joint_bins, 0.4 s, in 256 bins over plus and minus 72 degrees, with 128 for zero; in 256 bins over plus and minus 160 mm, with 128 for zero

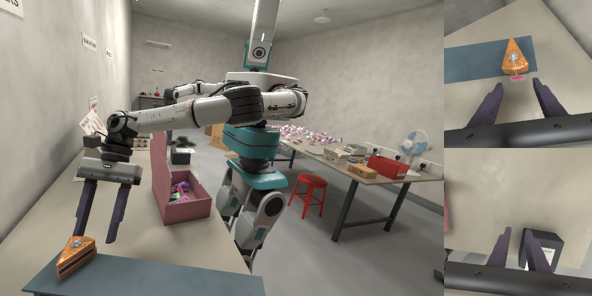R joints 85 77 -96 125 83 -82 50, 350 -333 900, 0 0 -100, -4 -100 0, 29. L joints 88 32 -107 70 65 -80 109, 619 350 885, 22 45 -87, 90 -43 0, 62. Torso joints 390. Base. Camera 547 786 1236, -41 -86 -29, -91 39 13

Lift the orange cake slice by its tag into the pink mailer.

128 128 128 128 128 128 128 57 121 126 128 118 126 136 124 123 128 128 128 128
